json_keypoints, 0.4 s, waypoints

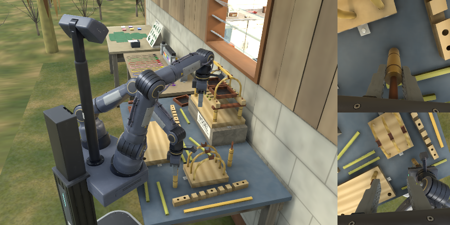R 402 -309 462, 0 0 -100, -79 -62 0, 41. L 255 -299 108, 0 0 -100, -79 -61 0, 24. Base. Camera -550 -1073 1093, 60 62 -50, 72 -69 1
{"right": {"points": [402.6, -309.9, 581.9, 425.9, -290.8, 461.9, 378.2, -328.0, 462.0]}, "left": {"points": [255.5, -298.7, 228.5, 238.1, -312.2, 108.5, 272.5, -285.4, 108.4]}, "base": [0.0, 0.0, 0.000]}

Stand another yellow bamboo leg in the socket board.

{"right": {"points": [424.6, -319.7, 557.2, 462.3, -286.5, 437.2, 385.5, -351.4, 437.2]}, "left": {"points": [260.1, -284.6, 255.3, 252.1, -291.0, 135.3, 268.0, -278.7, 135.3]}, "base": [0.1, -0.1, 0.000]}
